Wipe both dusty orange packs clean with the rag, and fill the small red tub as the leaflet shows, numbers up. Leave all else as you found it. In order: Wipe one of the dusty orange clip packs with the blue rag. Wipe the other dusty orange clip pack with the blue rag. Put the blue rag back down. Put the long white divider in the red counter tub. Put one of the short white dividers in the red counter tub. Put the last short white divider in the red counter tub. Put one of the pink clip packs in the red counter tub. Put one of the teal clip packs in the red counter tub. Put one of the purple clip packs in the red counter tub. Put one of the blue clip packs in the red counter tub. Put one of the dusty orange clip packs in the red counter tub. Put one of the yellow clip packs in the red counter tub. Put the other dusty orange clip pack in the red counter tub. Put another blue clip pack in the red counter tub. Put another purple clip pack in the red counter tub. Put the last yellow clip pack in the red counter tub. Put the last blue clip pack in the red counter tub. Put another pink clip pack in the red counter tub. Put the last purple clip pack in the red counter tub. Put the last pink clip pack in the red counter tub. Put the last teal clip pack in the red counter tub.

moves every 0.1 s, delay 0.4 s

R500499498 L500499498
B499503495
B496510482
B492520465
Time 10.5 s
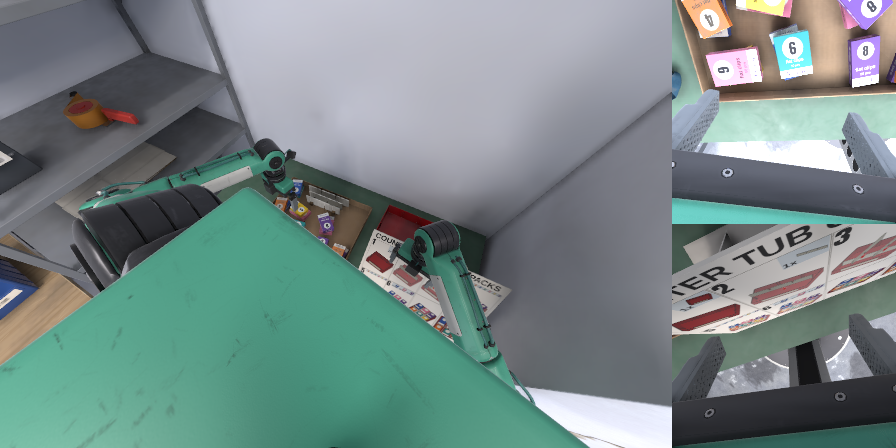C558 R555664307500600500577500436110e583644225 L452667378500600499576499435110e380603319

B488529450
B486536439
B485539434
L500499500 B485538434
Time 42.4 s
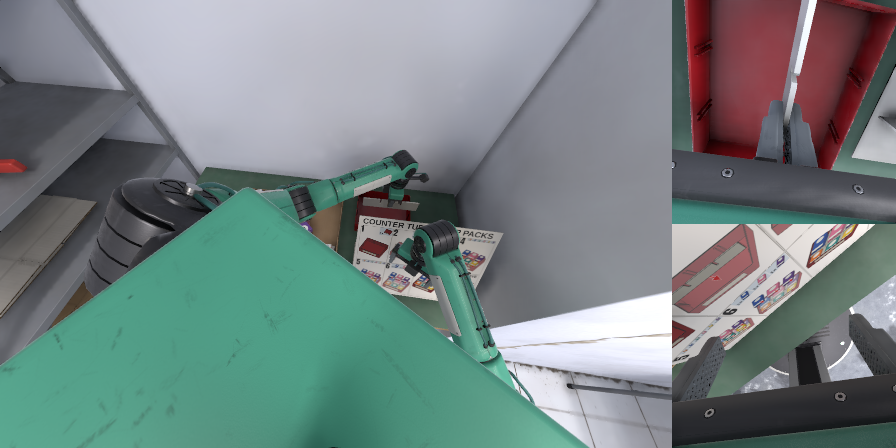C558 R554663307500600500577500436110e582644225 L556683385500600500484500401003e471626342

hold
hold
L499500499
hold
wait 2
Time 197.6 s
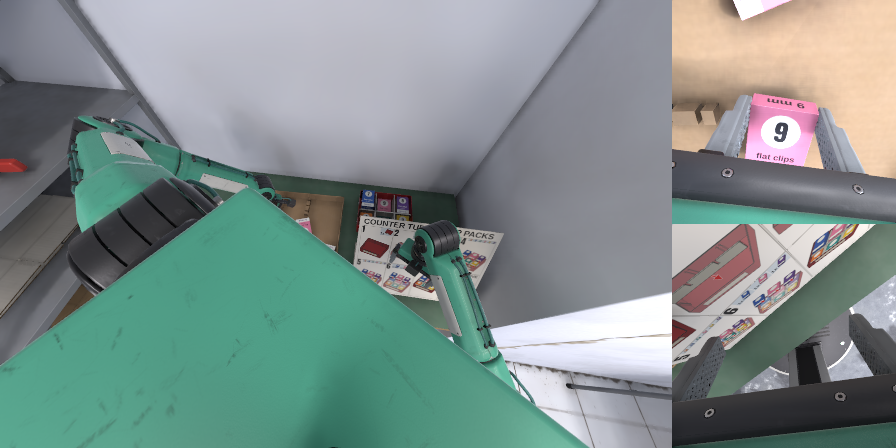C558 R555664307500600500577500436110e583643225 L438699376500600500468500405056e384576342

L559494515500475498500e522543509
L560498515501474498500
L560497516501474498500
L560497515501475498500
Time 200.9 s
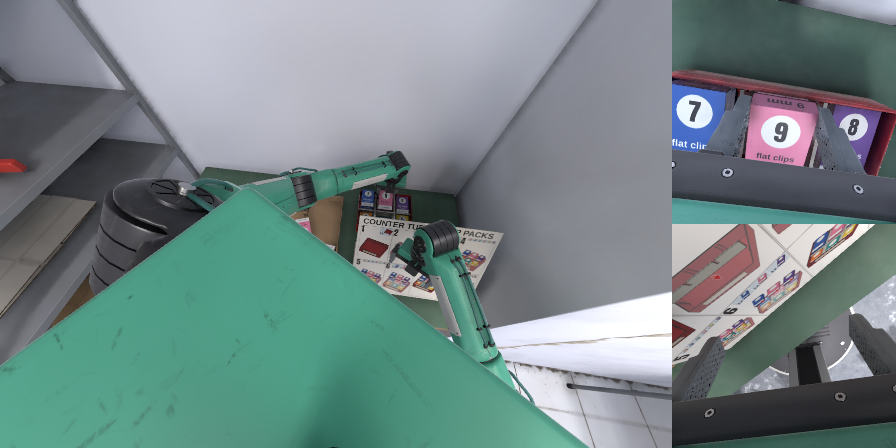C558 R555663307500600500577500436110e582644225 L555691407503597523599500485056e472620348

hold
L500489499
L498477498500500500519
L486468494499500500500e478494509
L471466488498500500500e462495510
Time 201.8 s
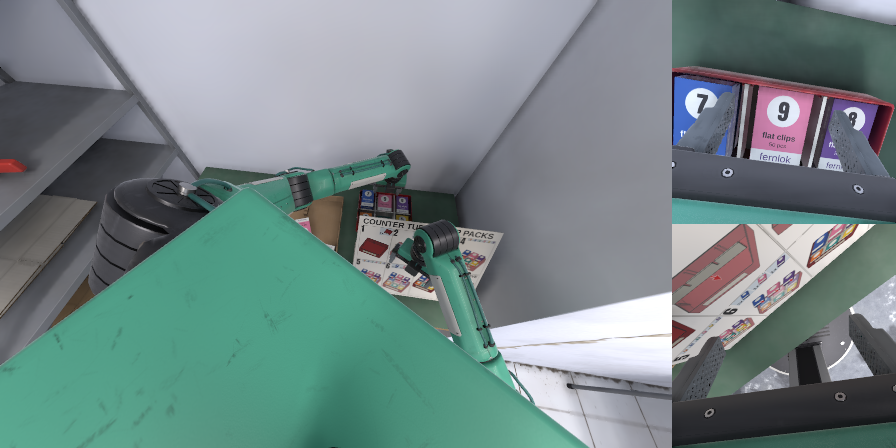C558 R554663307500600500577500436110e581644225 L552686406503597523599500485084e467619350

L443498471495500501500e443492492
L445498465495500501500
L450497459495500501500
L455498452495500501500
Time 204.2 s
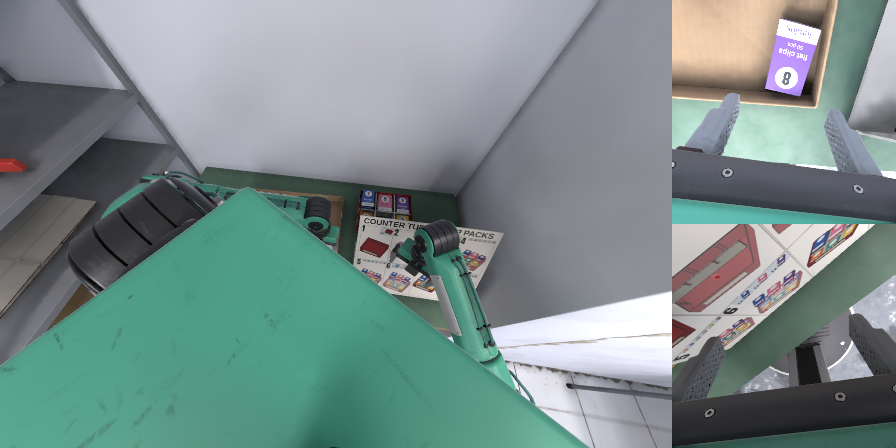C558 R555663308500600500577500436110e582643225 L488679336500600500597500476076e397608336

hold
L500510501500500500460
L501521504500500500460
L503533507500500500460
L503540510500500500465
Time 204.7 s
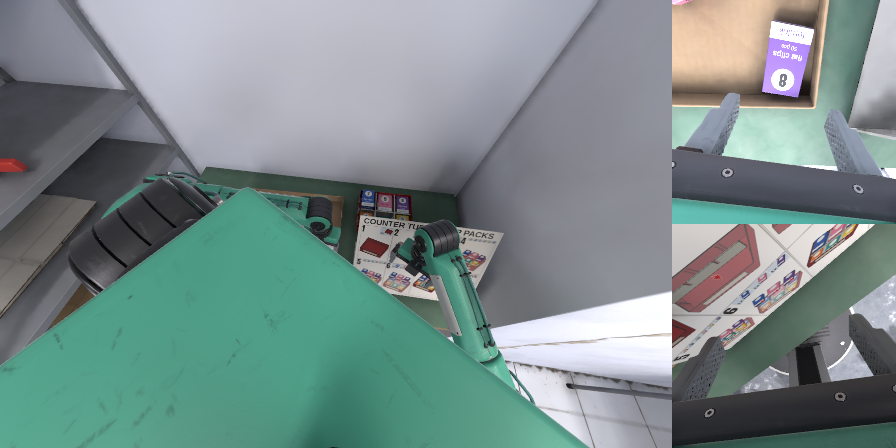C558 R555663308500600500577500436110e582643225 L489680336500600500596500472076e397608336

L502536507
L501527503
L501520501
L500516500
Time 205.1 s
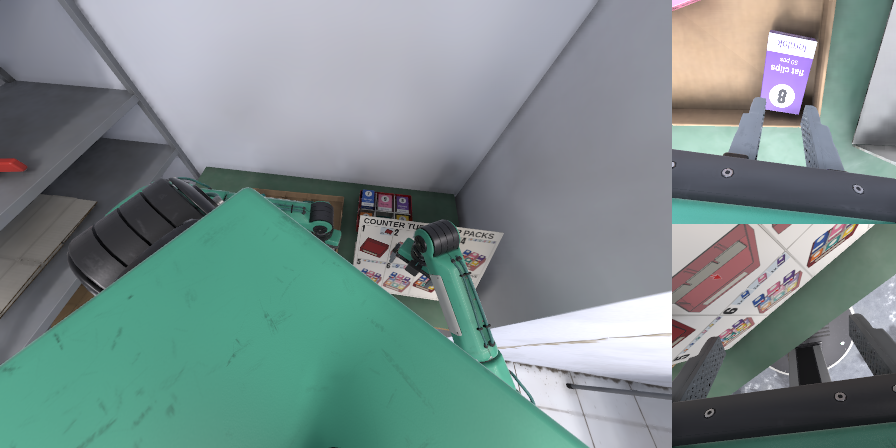C558 R555663308500600500577500436110e582643225 L490691339500600500596500472022e399612335

L497509500
L494503500
L491503501
L490503502
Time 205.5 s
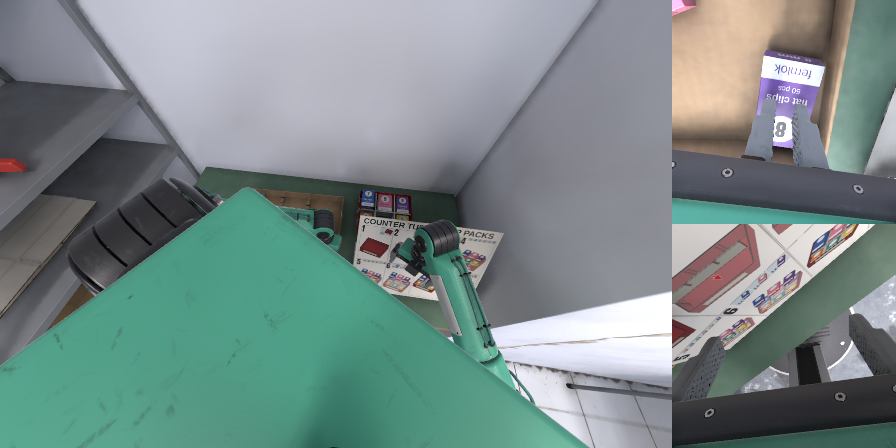C558 R555663308500600500577500436110e582643225 L490702340500600500596500472016e402617332

L490503502
L491503501
L493503500
L496501499
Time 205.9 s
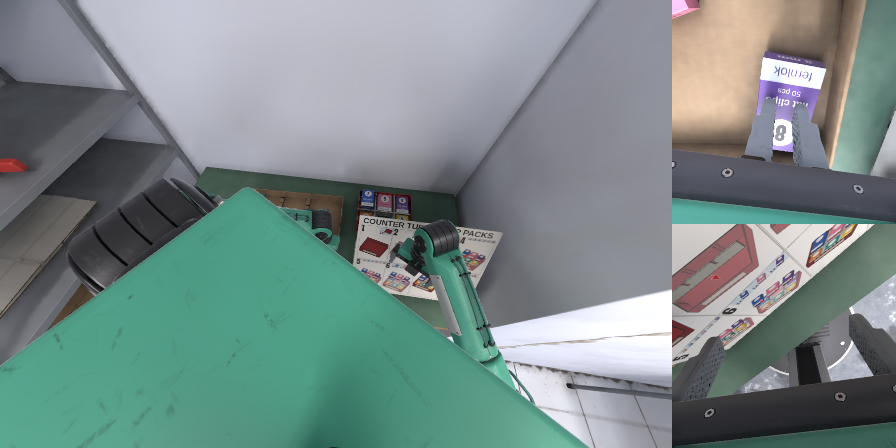C558 R555663308500600500577500436110e582643226 L488703342500600500596500472015e401616332

L496491499
L498477498500500500540
L500457496501500500540e493480512
L500446493501500500540
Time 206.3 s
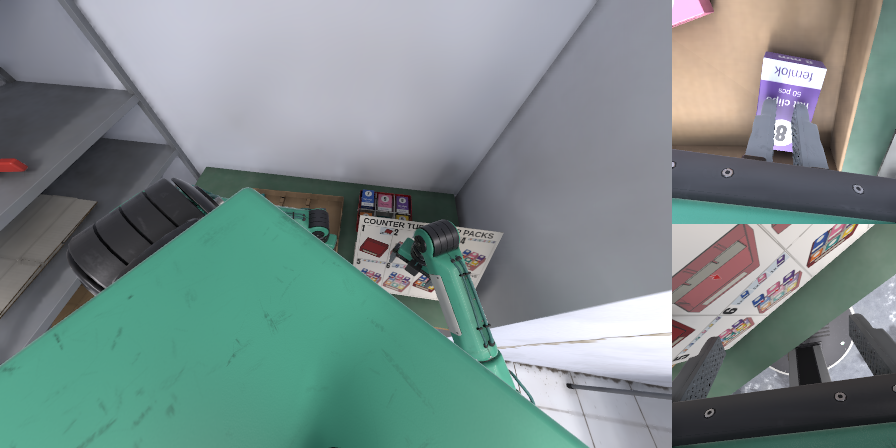C558 R555663308500600500577500436110e582643226 L486703342500600500596500472015e399615332

L500454489500500500533
L499470486
L499485489
hold
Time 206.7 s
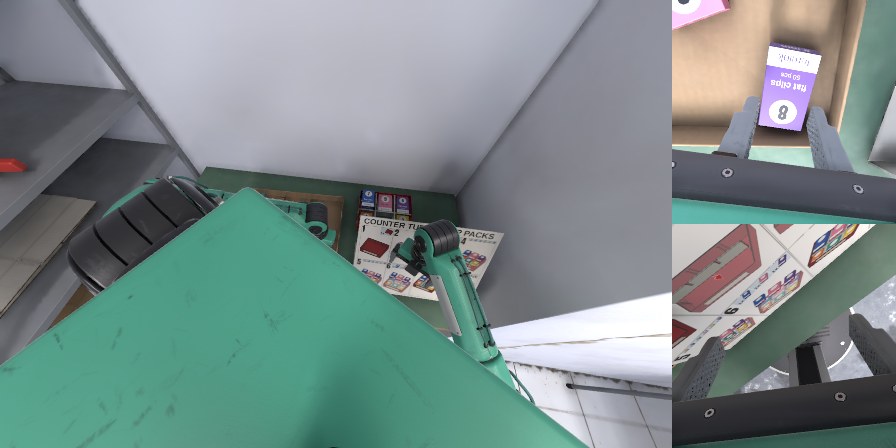C558 R555663307500600500577500436110e583644225 L486691341500600501596500472054e397610334

hold
hold
hold
hold
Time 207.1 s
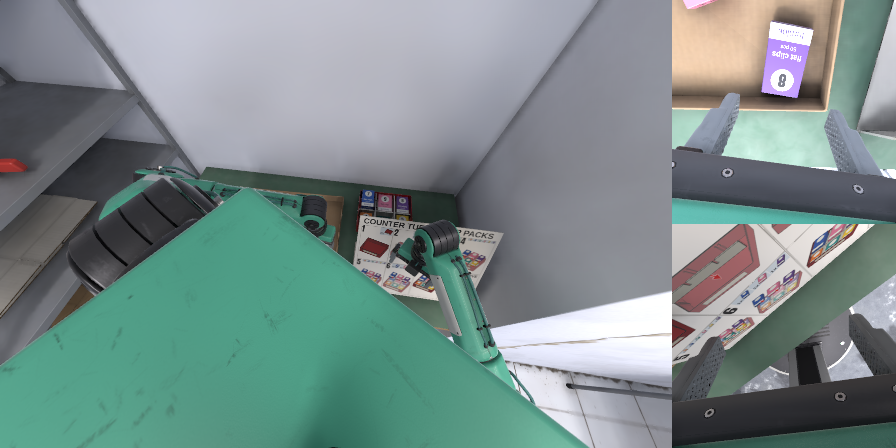C558 R555663308500600500577500436110e582644225 L485680337500600500596500472076e394604337

L501511502500500500488
L502525506
L502540509
L502549509
L501544506
L501533502
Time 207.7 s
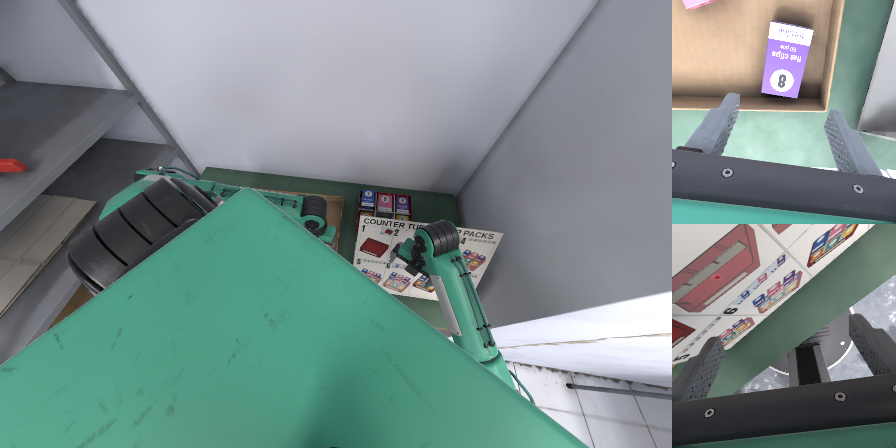C558 R555663308500600500577500436110e582644225 L486682338500600500596500472076e395605337

L500518499
L500507498
hold
hold
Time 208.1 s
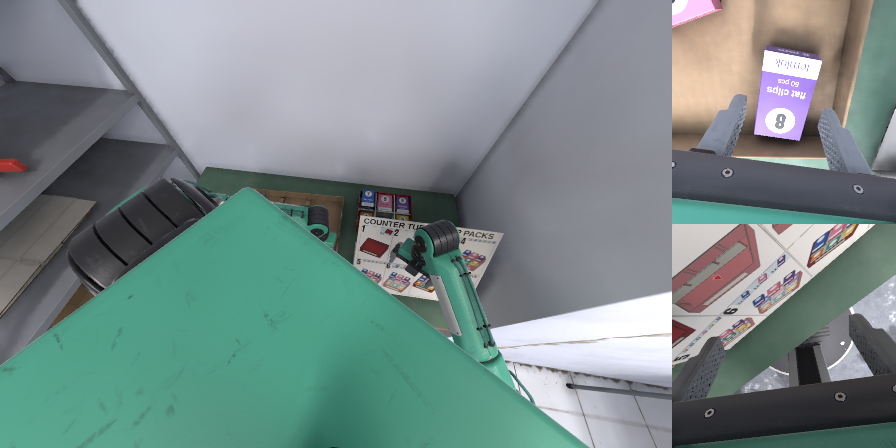C558 R555664307500600500577500436110e582643225 L486700341500600499596500472064e399613333

L500499500500500500460
L500499500500500500460
L500499499501500500460
L500499499501500500490
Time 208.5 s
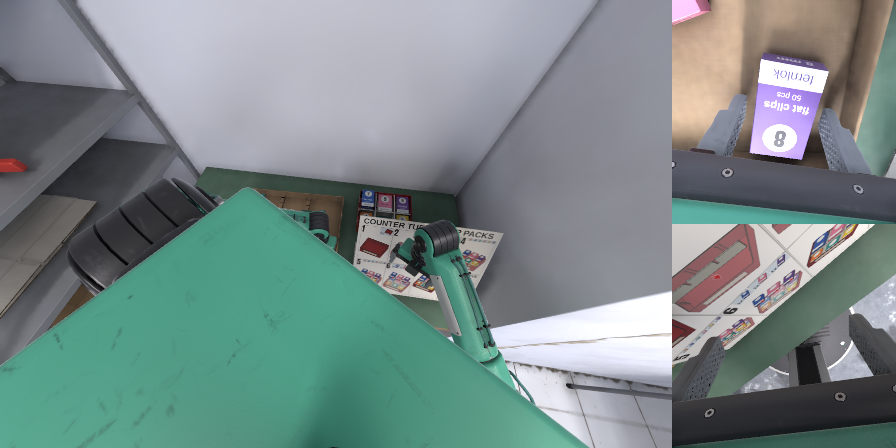C558 R555663308500600500577500436110e582644225 L486705342500600500596500472064e400616332

L500499498500500500490
L500499499500500500490
hold
hold
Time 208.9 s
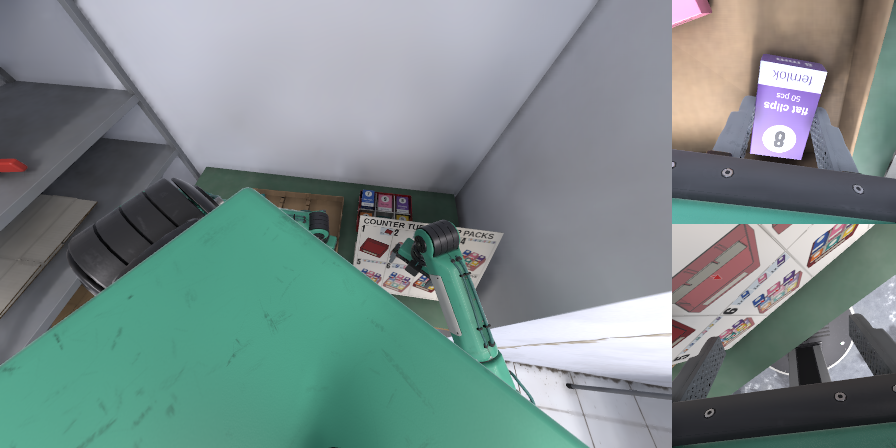C558 R555664308500600500577500436110e582644225 L486705342500600500596500472048e400615332

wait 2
L500488499
L500475499
L501458501500502500500
L502448506500505500500
L504457526500515501500
L507473546500526501500
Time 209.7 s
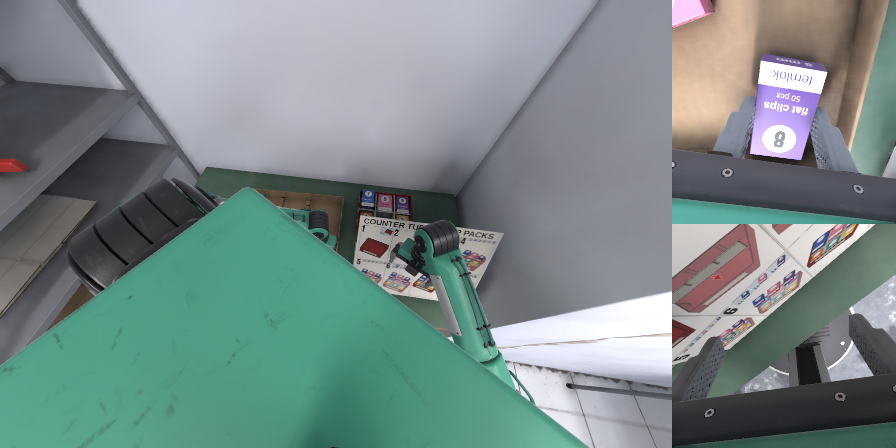C558 R555664308500600500577500436110e582644225 L486702342500600500596500472048e399615332

L511488558500534501500
L516495558500537500500
L523497548500539500500
L531497536501540500500
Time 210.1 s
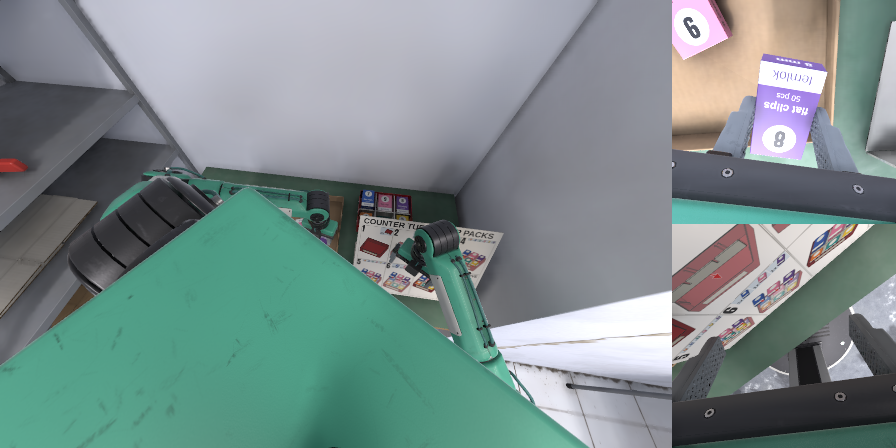C558 R555663308500600500577500436110e583644226 L487685350500600500591500458048e397606338

L539497524501540500500
L544497515501540500500
L547497512501541500500
L547498511501541500500
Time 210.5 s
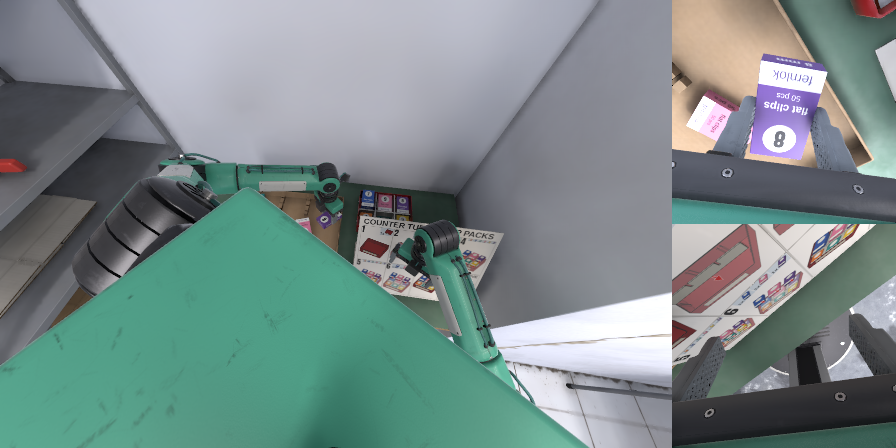C558 R555663307500600500577500436110e583643225 L495682372500600499555499417048e406604346

L547498510501540500500
L547497510501540499500
L547497511500540499500
L548497511500540500500
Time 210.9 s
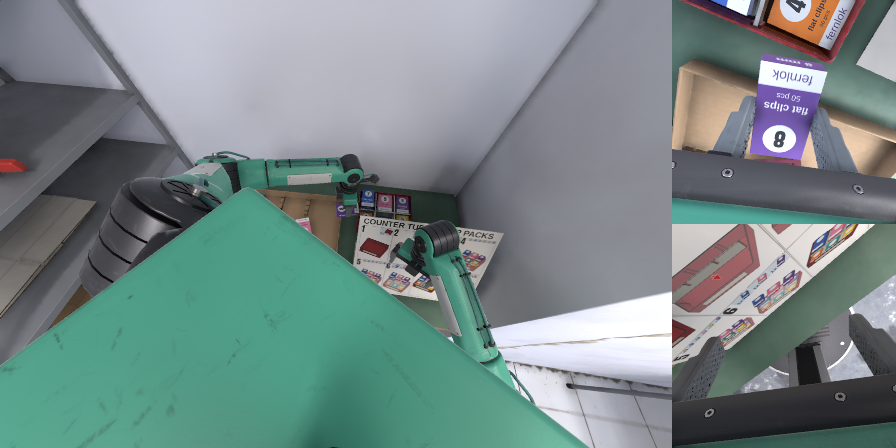C558 R555664307500600500577500436110e582644225 L514682380499600500499500400048e423609353

L548497510501540500500
L548497510501540500500
L546497510501540499500
L547497510500540499500
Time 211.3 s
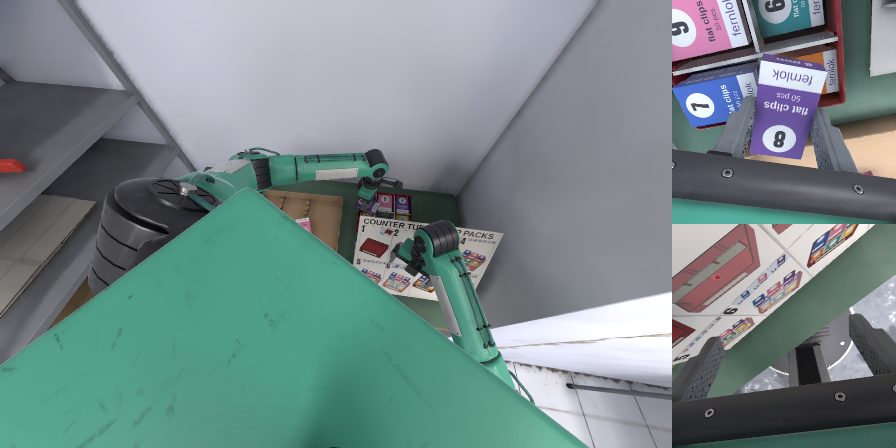C558 R555663307500600500577500436110e582644225 L534681385500600499444499417048e443610358

L545498510501539500500
L544498510501537500500
L535497507501529499500
L523497504500520499500
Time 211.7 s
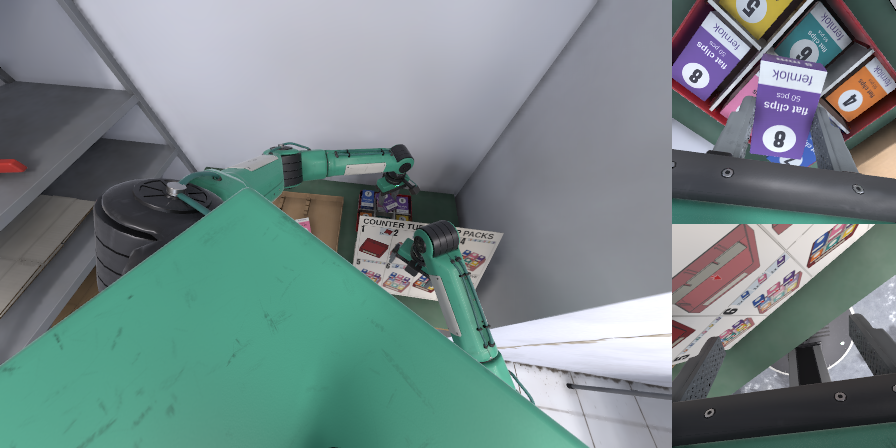C558 R555664307500600500577500436110e582644225 L554680390500600500407500463048e464607359

L511498502500511499500
hold
L499499499501500500500
hold
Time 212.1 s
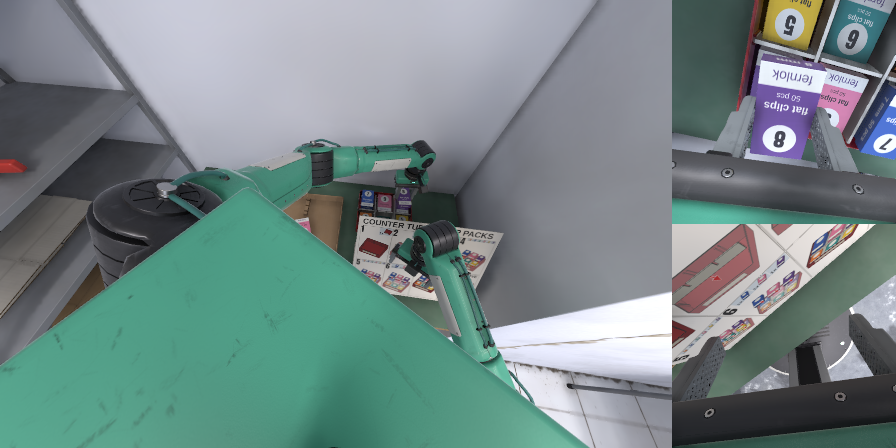C558 R554664307500600500577500436110e581644225 L570680394500600500400500509048e485603357

hold
L500507499
L499515499
L499523500
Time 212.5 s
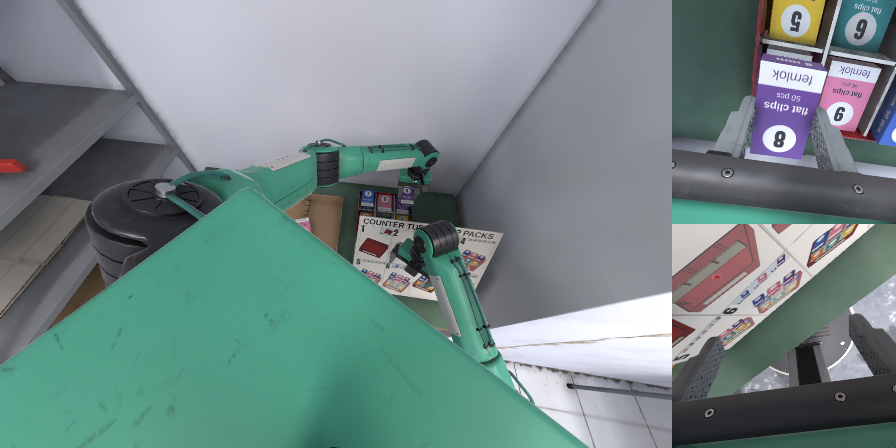C558 R554663307500600500577500436110e582644225 L572680395500600500401500515048e489602356

L499526500
L499522499
L499514499500500500510
L499506499500500500509
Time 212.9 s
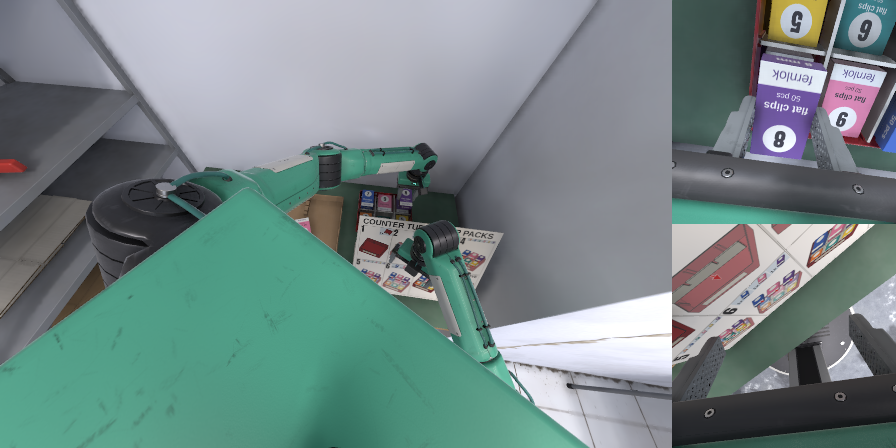C558 R554663307500600500577500436110e582644225 L572684395500600500401500515048e490603355

hold
hold
L499498499
hold
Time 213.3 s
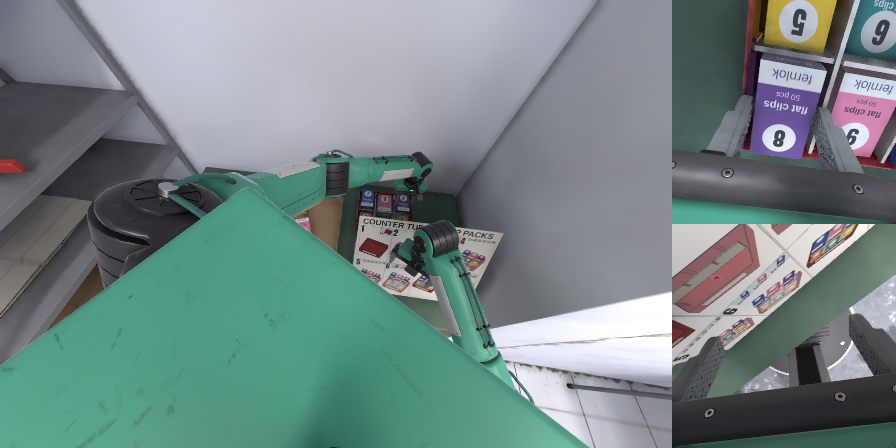C558 R554663307500600500577500436110e582644225 L571693395500600500401500515058e495606351

hold
hold
hold
L499498498
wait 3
L499488499
L496476498500500500527e488492512
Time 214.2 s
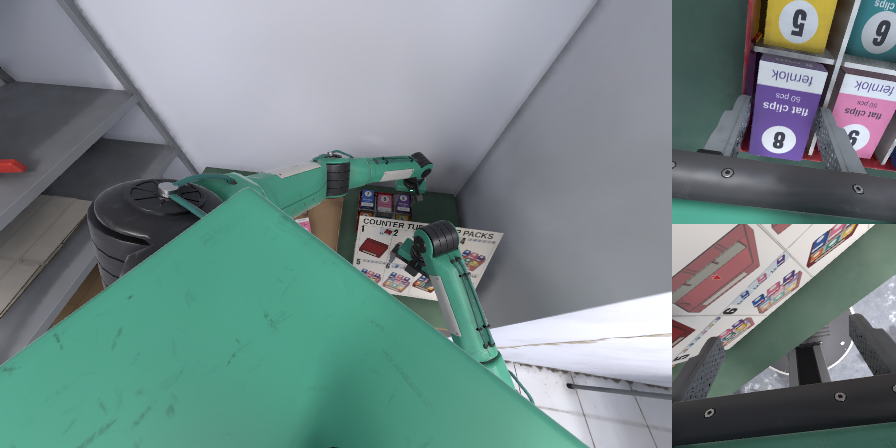C558 R554663307500600500577500436110e582644225 L572693395500600500401500515057e495606351

L482468497e466492521
L465469494e448494523
L448479491
L439490489500500500500
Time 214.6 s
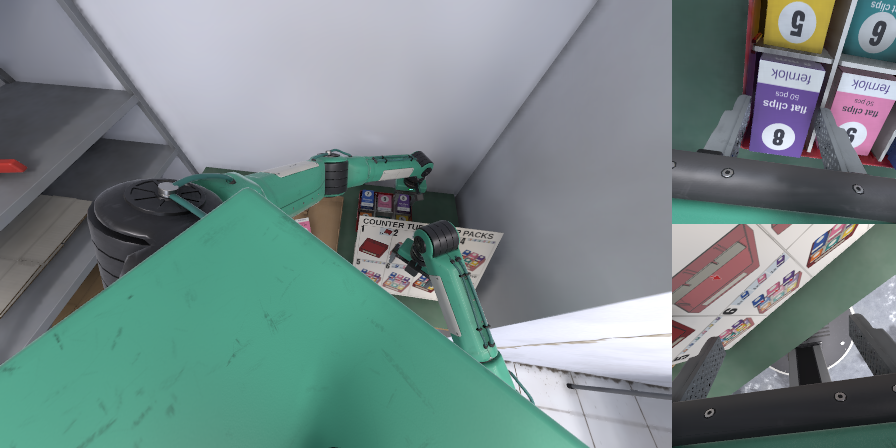C558 R554664307500600500577500436110e581644225 L571690395500600500401500515057e494606351

L435497488
L435497488
L436497488
L435497488
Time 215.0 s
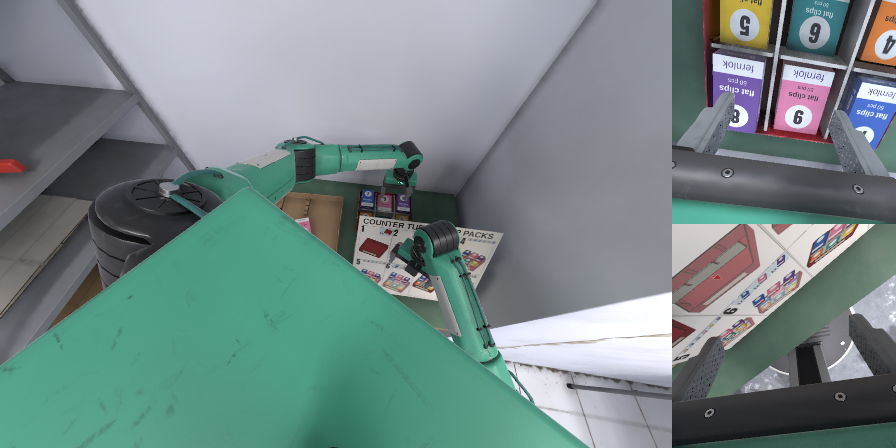C558 R554663307500600500577500436110e582644225 L556680393500600500401500515084e473603360

L436497488
L435498488
L436498488
L435497488
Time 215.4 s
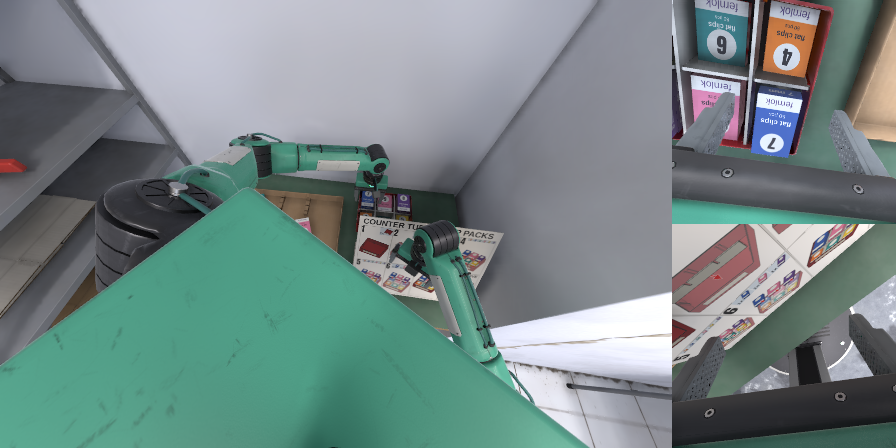C558 R555663307500600500577500436110e582644225 L529679388500600501401500515084e445602363

L437497488
L437497488
L440497488
L443497489
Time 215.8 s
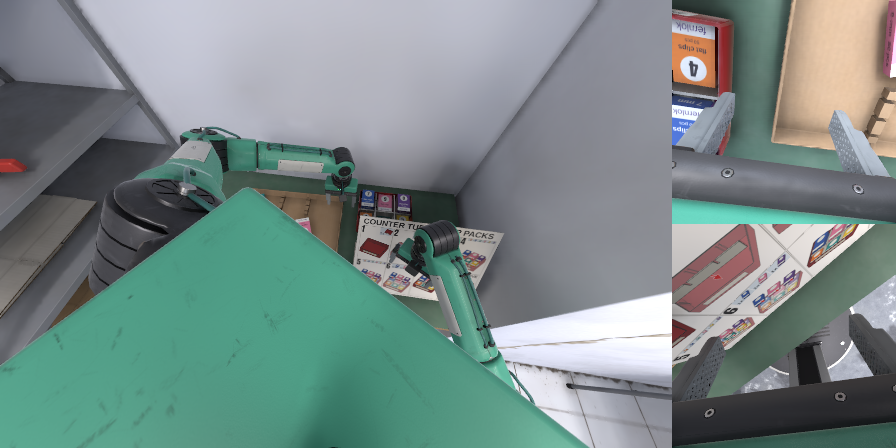C558 R555663307500600500577500436110e582644225 L502679384500600500401500515084e419595359

L455498491
L469498493
L484499496
hold
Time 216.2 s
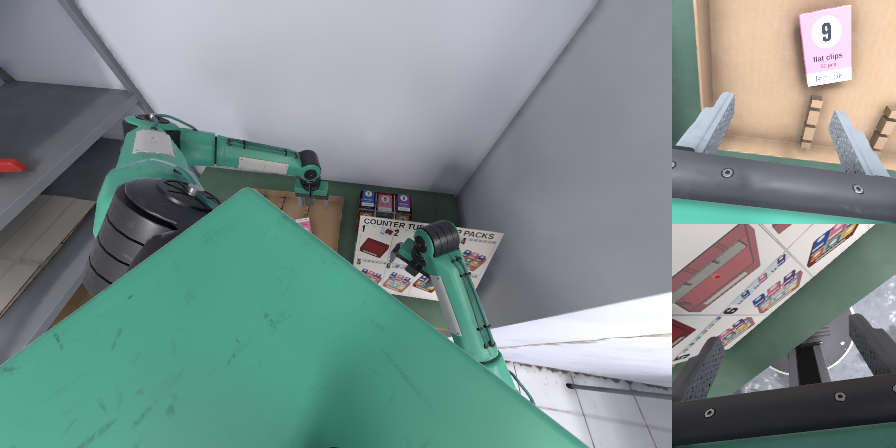C558 R555663307500600500577500436110e583644225 L476678380500600500401500515084e399582353

hold
hold
hold
hold
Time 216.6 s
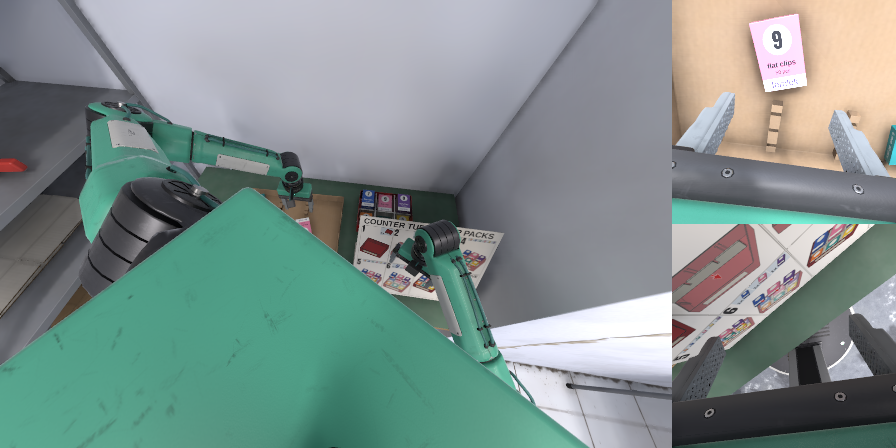C558 R555663307500600500577500436110e583644225 L464678378500600500401500515084e390573349

L500499498500495500500
L501500497500490500500
L501502495500483500500
L501503494500479500500
L500502494500481500500
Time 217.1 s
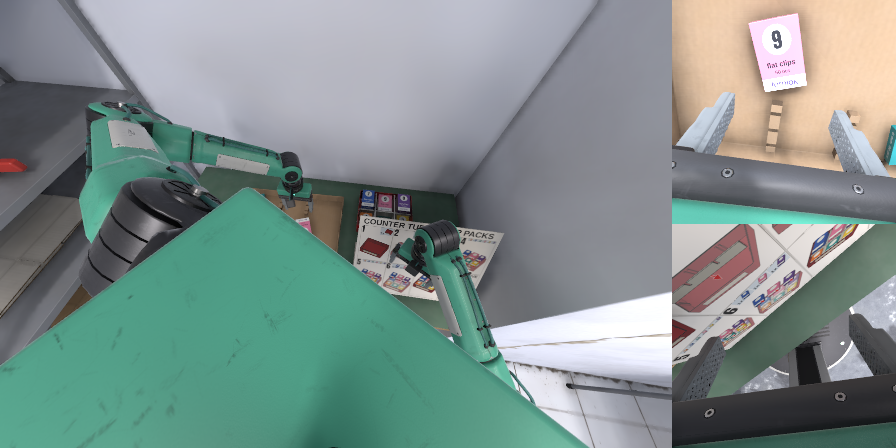C558 R555663307500600500577500436110e583643225 L464678378500600500401500514084e390573349

L500501495500486500500
L500500497500493500500
hold
hold
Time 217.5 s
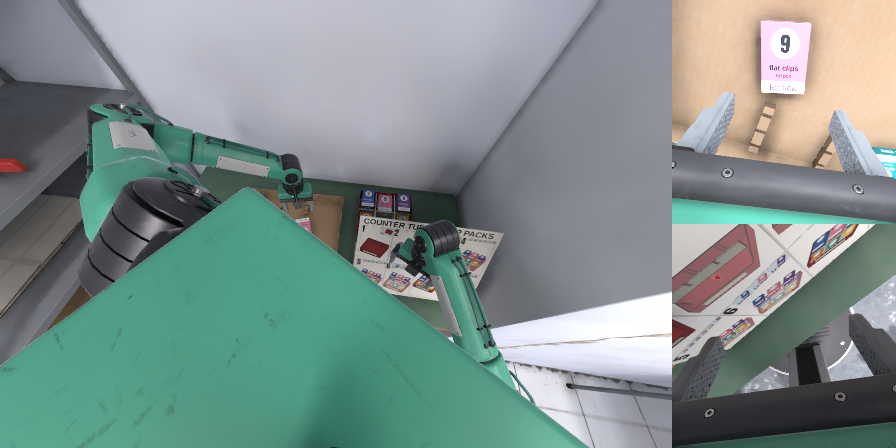C558 R555663307500600500577500436110e583644225 L464679376500600500401500489084e390574349

hold
hold
L501499499
hold
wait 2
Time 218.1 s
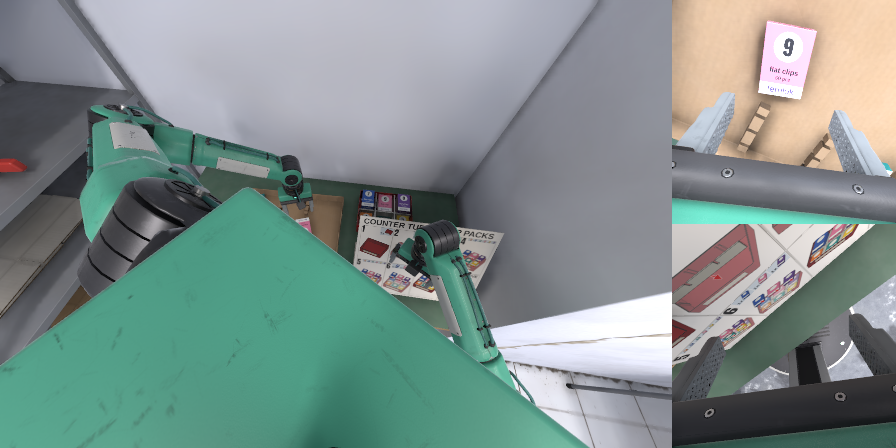C558 R555663307500600500577500436110e583644225 L464680376500600500402500480084e390574349

L501511495500499500488
L502525491e508513503
L502540488
L503546489
L501543491
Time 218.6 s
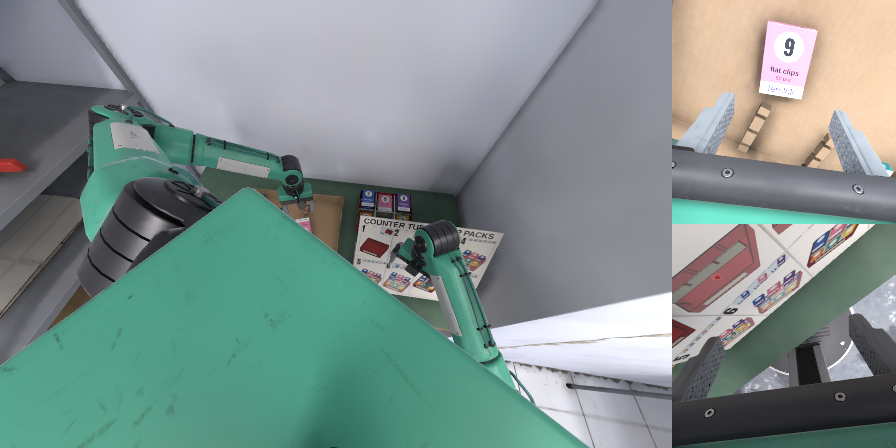C558 R555663307500600500577500436110e583644225 L465680376500600500402500480084e390575349

L500532496
L500517498
L500507498
hold
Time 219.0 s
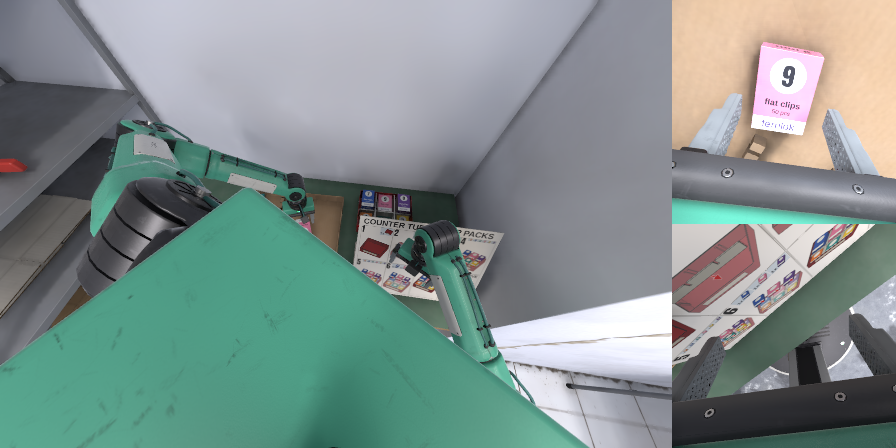C558 R555664307500600500577500436110e583644225 L466698372500600499402500480072e395583350

hold
L501499499501500500460
L501499499501500500460
L501499499500500500460
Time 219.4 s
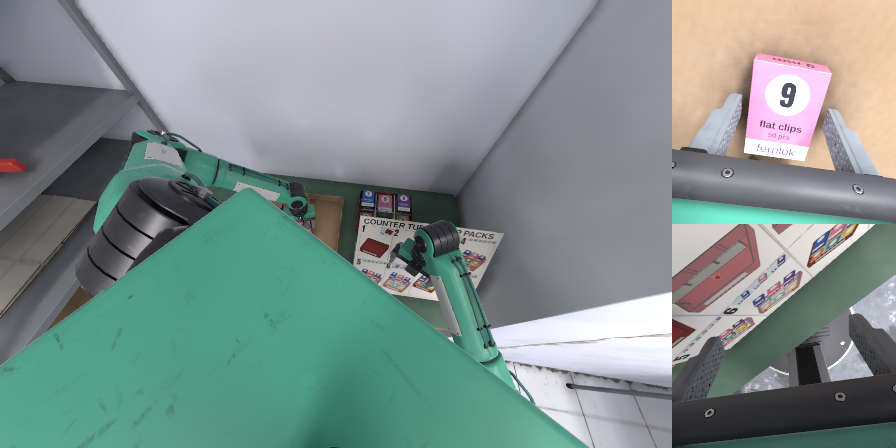C558 R555663307500600500577500436110e583644225 L465705371500600500402500480072e398589350

L500499499500500500490
L500499499500500500490
L500499498500500500490
hold
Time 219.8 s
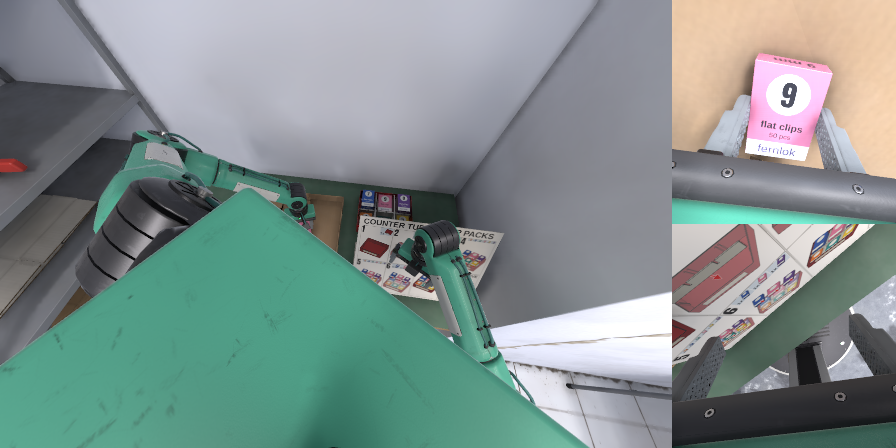C558 R555664307500600500577500436110e583644225 L466705372500600500402500480056e398589350

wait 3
L500488499
L500474499
L502456500500498500500
L507447501500494500500
L520457505500482500500
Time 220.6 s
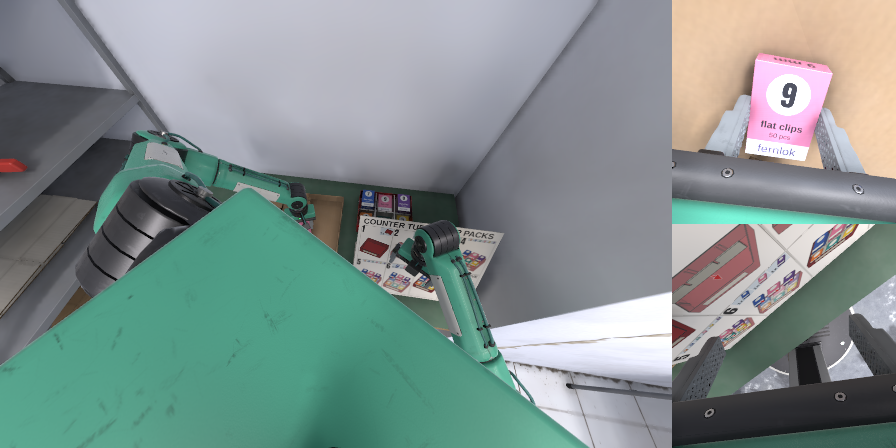C558 R555663307500600500577500436110e583644225 L466705372500600500402500480056e398589350

L534473510500469500500
L543488513500462500500
L545495514500460500500
L545497513500460500500e534527511
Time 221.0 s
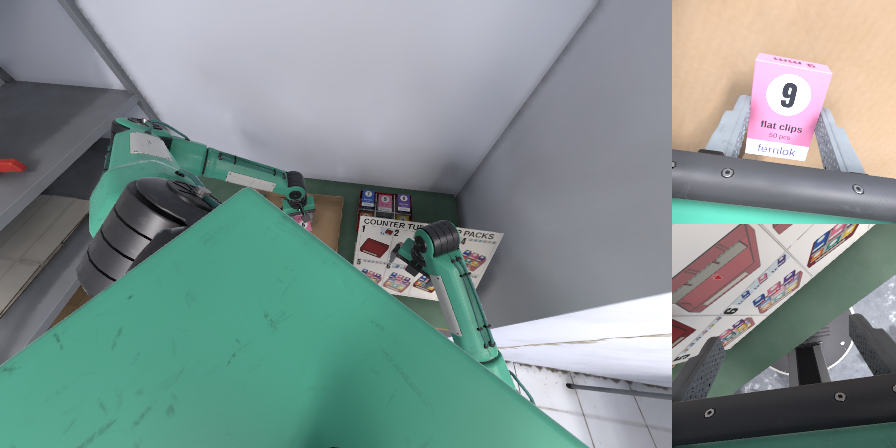C558 R555663307500600500577500436110e583644225 L467689372500600500403500476056e394581350

L543497512500460500500
L543497512501460500500
L543497512501460500500
L544497513500459500500
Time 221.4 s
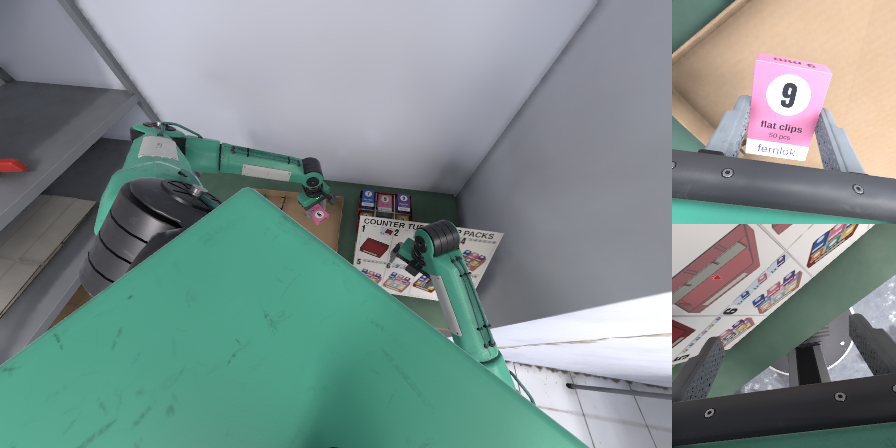C558 R555664307500600500577500436110e582643225 L483682377500600500427500431056e402588353

L544498513500460500500
L545497513500460500500
L544497512500459500500
L543497512501460500500e545514502
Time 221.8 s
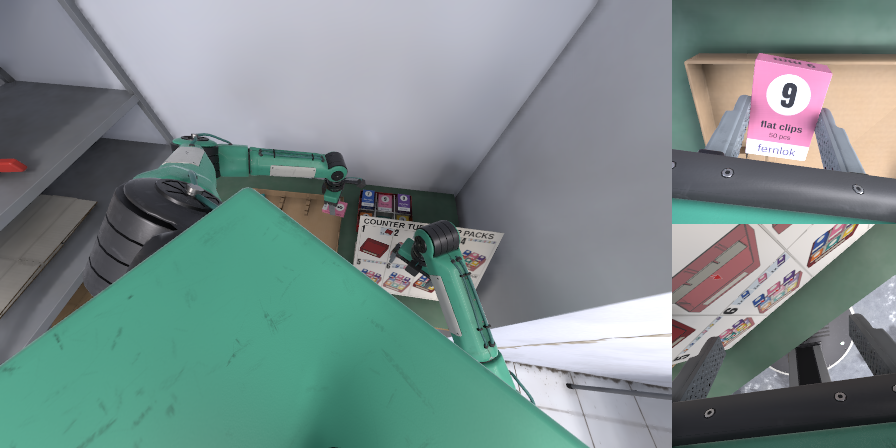C558 R555663307500600500577500436110e582644225 L502681383500600500478500403056e416598356

L543497512501460500500
L544497513501460500500
L543497512500460500500
L543497512501461500500
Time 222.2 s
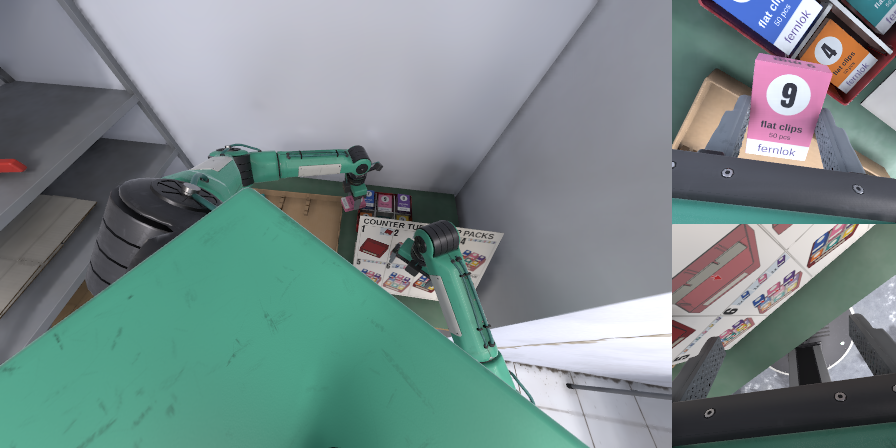C558 R555663307500600500577500436110e582644225 L520681388500600499536499407056e434607357

L539498511501464500500
L532497509501471499500
L522497506501480499500
L510498502501490500500
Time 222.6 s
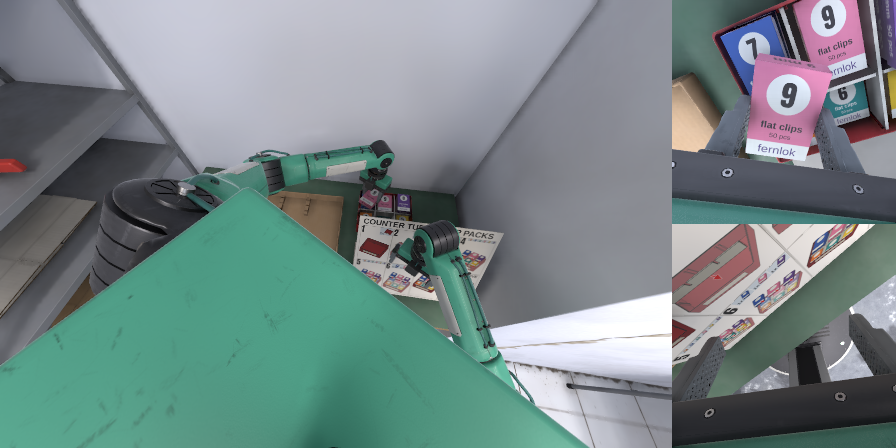C558 R555663307500600500577500436110e582644225 L539680394500600499582500443056e454612357

L503498500500496500500
hold
hold
L500507498
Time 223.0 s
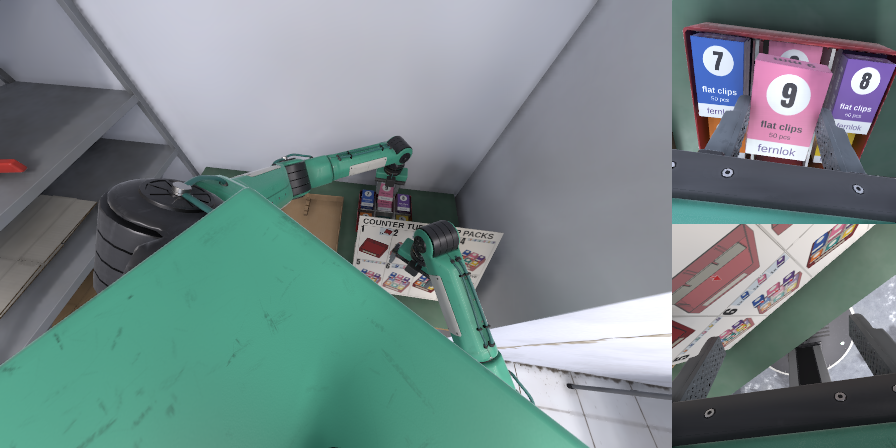C558 R554663307500600500577500436110e581644225 L552680398500600500598500482056e469613355

L500516498
L500524496
L501525496e510504495
L501522496
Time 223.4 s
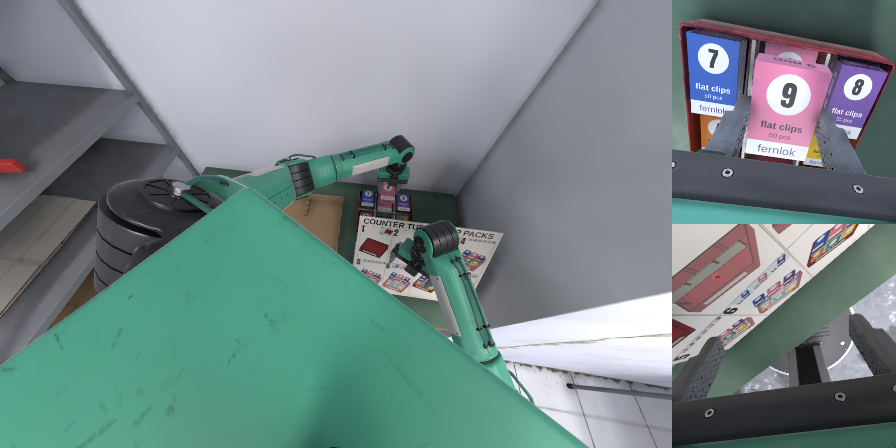C558 R555663307500600500577500436110e582644225 L553679399500600500599500485056e471613354

L500513499501500500510
L499506498500500500509
L500501498
hold
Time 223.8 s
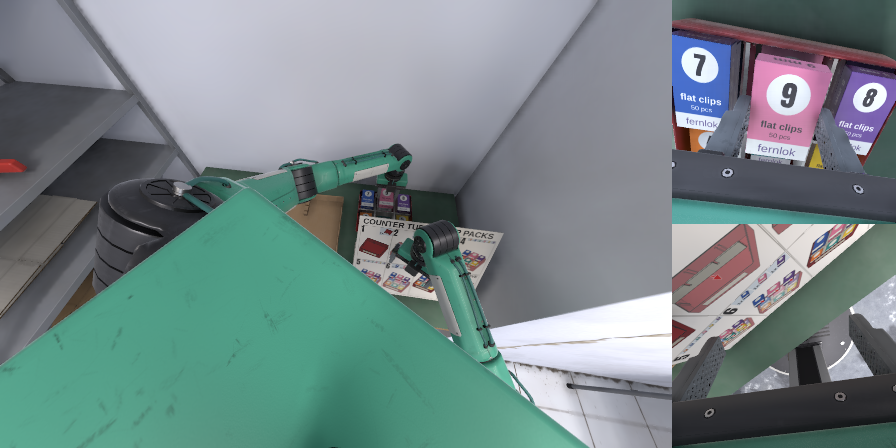C558 R555663307500600500577500436110e582644225 L553689398500600499599500485056e473615352

hold
hold
L500487499
L496475499501500500519
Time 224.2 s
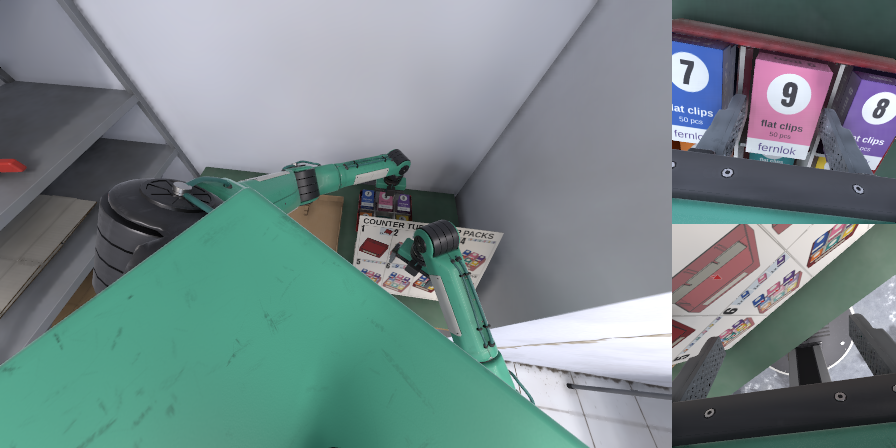C558 R555663307500600500577500436110e582644225 L553693398500600500599500485065e474616351

L481468500
L461470499
L445479500
L436491500
L432497500e438492500
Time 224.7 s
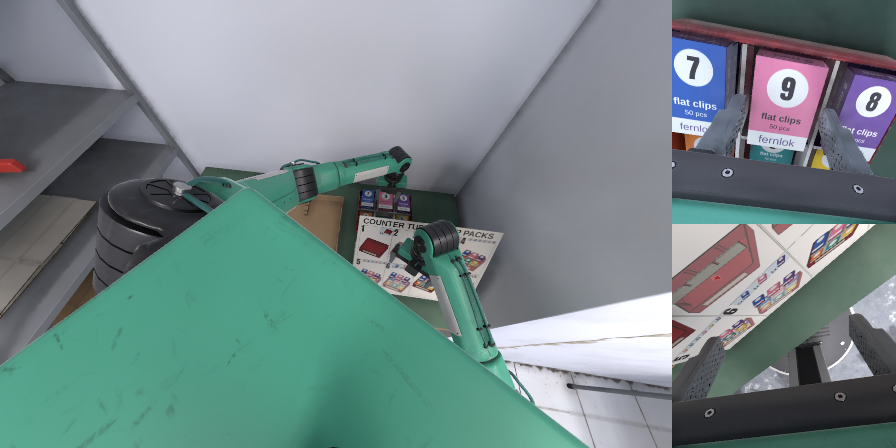C558 R554663307500600500577500436110e582644225 L553688398500600500599500485066e472615353

L432498500e439488498
L433498499e442486496
L433498499
L433497500
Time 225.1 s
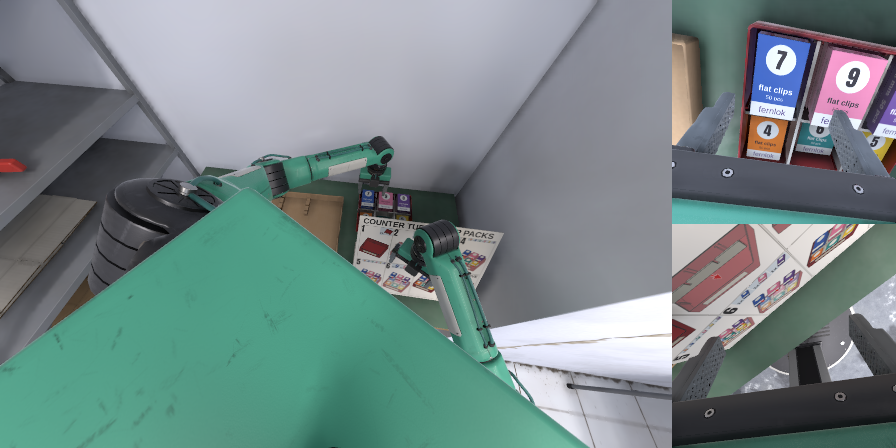C558 R555663307500600500577500436110e582644225 L536680398500600501599500485084e449614355

L434497499500501500500
L434497499
L434497500
L434498500499500501500
